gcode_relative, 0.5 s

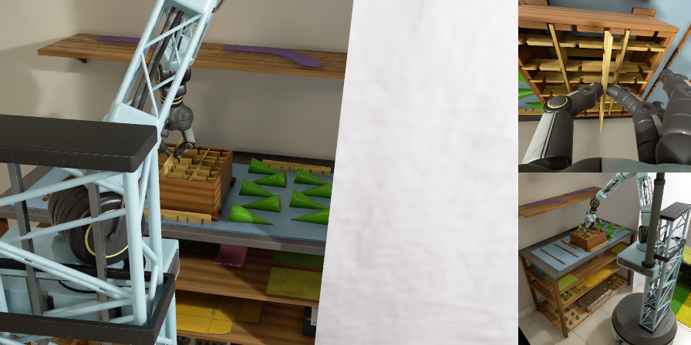R 659 12 169, 27 8 -96, 2 100 9, 0, tips 0 -13 175, 30 94 176, 0 10 178, -30 99 175. Base. Camera -720 -345 781, 90 7 -43, 9 -99 4

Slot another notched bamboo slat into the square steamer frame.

G91 G1 X3.3 Y0.1 Z-6.7 A2.0 B0.0 C0.0 S0.0
